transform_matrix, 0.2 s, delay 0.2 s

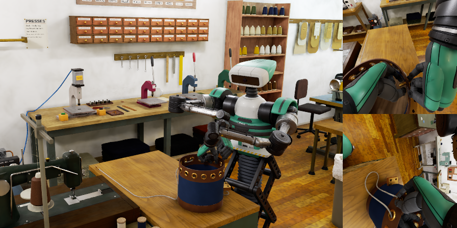R 427 45 1038, 48 -32 -82, 5 94 -34, 0, tips 15 37 124, 16 57 125, 7 45 63, -10 43 56, -22 42 51. L 463 41 1037, -41 25 -88, 3 96 26, 7, tips 15 -31 124, 16 -63 125, 6 -44 74, -10 -40 66, -21 -39 60. Base. Camera 1875 933 1708, -75 -61 -25, -64 77 2
right matrix: -0.877 0.047 0.479 0.427 -0.123 0.940 -0.318 0.045 -0.465 -0.338 -0.818 1.038; gripper: 0.000; thumb: 0.015 0.037 0.124; index: 0.016 0.057 0.125; middle: 0.007 0.045 0.063; ring: -0.010 0.043 0.056; little: -0.022 0.042 0.051
left matrix: -0.911 0.031 -0.411 0.463 -0.080 0.965 0.251 0.041 0.404 0.262 -0.876 1.037; gripper: 0.007; thumb: 0.015 -0.031 0.124; index: 0.016 -0.063 0.125; middle: 0.006 -0.044 0.074; ring: -0.010 -0.040 0.066; little: -0.021 -0.039 0.060
base: 0.000 0.000 0.000

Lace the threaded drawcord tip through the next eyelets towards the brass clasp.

right matrix: -0.876 0.048 0.481 0.427 -0.123 0.940 -0.318 0.045 -0.467 -0.337 -0.817 1.038; thumb: 0.016 0.046 0.121; index: 0.017 0.048 0.122; ring: -0.010 0.042 0.056; little: -0.021 0.041 0.051
left matrix: -0.911 0.030 -0.412 0.464 -0.081 0.965 0.251 0.041 0.405 0.262 -0.876 1.038; gripper: 0.001; thumb: 0.015 -0.036 0.124; index: 0.016 -0.059 0.125; little: -0.021 -0.039 0.059
